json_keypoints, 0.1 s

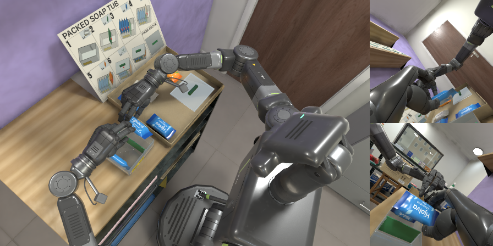R 478 -89 986, 12 56 -82, 17 80 57, 47, tips 14 16 124, 24 78 126, 7 77 125, -10 42 56, -22 41 51. L 447 -26 1017, -18 -82 -54, 12 53 -84, 32, tips 15 -23 125, 24 -70 126, 7 -70 126, -10 -40 66, -21 -40 59. Base. Camera 232 237 1733, 9 -47 -88, -90 -42 13
{"right": {"points": [463.4, -156.2, 1084.3, 472.1, -116.1, 966.7, 483.8, -62.4, 1004.9], "thumb": [14.5, 15.6, 124.3], "index": [23.6, 77.5, 125.6], "middle": [6.7, 77.5, 125.4], "ring": [-10.3, 42.3, 55.8], "little": [-21.8, 41.4, 50.8]}, "left": {"points": [468.9, 72.0, 1082.0, 450.3, -12.7, 995.0, 444.1, -40.2, 1038.6], "thumb": [14.6, -23.3, 124.7], "index": [23.6, -70.2, 125.8], "middle": [6.7, -70.2, 125.6], "ring": [-10.0, -40.0, 65.9], "little": [-21.2, -39.6, 59.4]}, "base": [0.0, 0.0, 0.000]}

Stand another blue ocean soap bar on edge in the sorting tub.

{"right": {"points": [463.5, -156.3, 1084.5, 473.4, -110.2, 971.1, 482.5, -68.4, 1000.8], "thumb": [15.7, 33.5, 121.4], "index": [22.6, 68.3, 124.5], "middle": [6.4, 68.0, 123.4], "ring": [-10.1, 42.2, 55.8], "little": [-21.2, 41.0, 51.7]}, "left": {"points": [469.6, 68.4, 1078.9, 450.2, -16.1, 991.9, 443.7, -43.6, 1035.6], "thumb": [14.8, -23.3, 124.7], "middle": [6.7, -70.8, 126.0], "ring": [-10.1, -39.9, 65.8], "little": [-20.9, -39.6, 59.1]}, "base": [0.1, -0.1, 0.000]}
